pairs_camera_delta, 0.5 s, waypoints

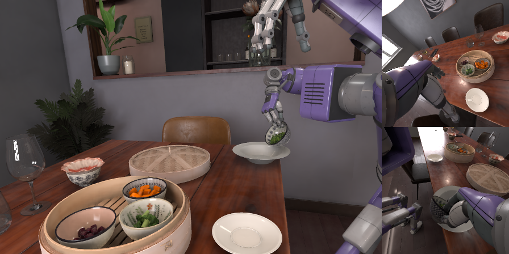R 382 -12 1001, 45 89 2, -77 40 -50, 0, tips 15 41 123, 24 54 125, 7 54 125, -10 43 55. L 167 -148 430, 5 98 22, 91 -14 40, 96, tips 15 12 123, 21 -106 124, 4 -106 125, -13 -107 122. Camera 1126, -5 -97 -22

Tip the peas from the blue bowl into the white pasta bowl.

R: position x=-11 y=+6 z=-19 rotation rx=+1.3 ry=+14.0 rz=-13.0 thumb thumb_x=+5 thumb_y=+35 thumb_z=-21 index index_x=-5 index_y=-21 index_z=-11 middle middle_x=-2 middle_y=-20 middle_z=-12 ring ring_x=+0 ring_y=-1 ring_z=+1 | L: position x=+0 y=+0 z=+0
